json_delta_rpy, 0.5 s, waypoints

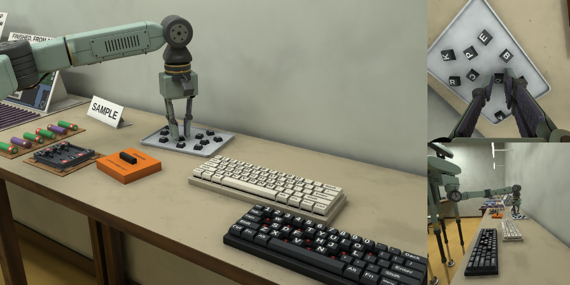R 794 165 30, 0 0 -100, -95 32 0, 21. Base. Camera 190 -694 436, 59 71 -39, 77 -64 -1

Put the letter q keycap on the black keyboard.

{"arm": {"position": {"x": 0.1, "y": 0.4, "z": -2.3}, "rotation": {"roll": 0.1, "pitch": 0.0, "yaw": 0.0}, "grip": 0.07}, "base": {"forward": -0.1, "left": 0.1, "turn_left": 0.0}}
